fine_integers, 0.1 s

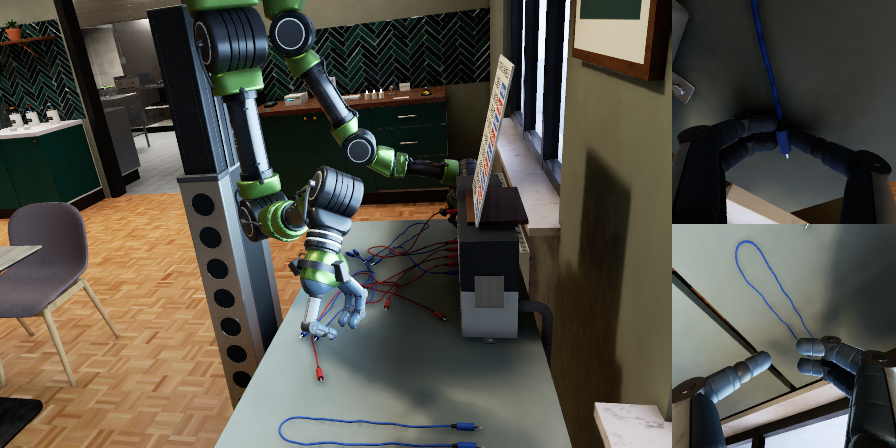R 319 -537 211, 15 -6 -99, 47 88 2, 24, tips 0 -21 129, 12 20 130, -12 20 131. L 542 349 -1, 15 1 -99, -62 78 -8, 10, tips 0 13 126, 12 -15 129, -12 -13 131. Base. Camera 510 -1214 679, -24 90 -36, 97 21 -11
31925,-53743,21117,7205,28935,-264,2420,0,-2111,12927,1151,2019,13038,-1151,2019,13051,54185,34850,-143,-9969,28251,-556,959,0,1300,12601,1152,-1468,12912,-1151,-1270,13051,0,0,0

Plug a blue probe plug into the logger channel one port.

32023,-53751,21102,7207,28943,-271,2465,0,-2140,12996,1151,2047,13051,-1152,2046,13064,53988,34751,-926,-9975,28260,-604,763,0,1500,12901,1151,-1168,13012,-1152,-770,13051,-3,-10,-5
